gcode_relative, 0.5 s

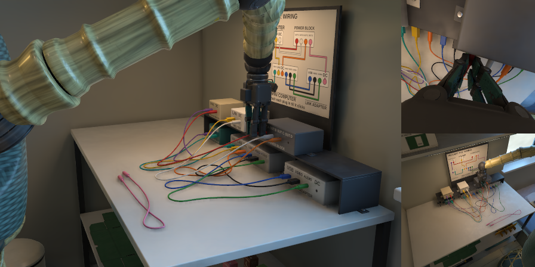R 811 -250 139, 0 0 -100, -36 -93 0, 10. Camera -192 -1020 464, 68 69 -26, 71 -71 -1

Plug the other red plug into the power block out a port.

G91 G1 X-4.1 Y1.8 Z-0.7 A-0.1 B-0.1 C-0.1 S25.7
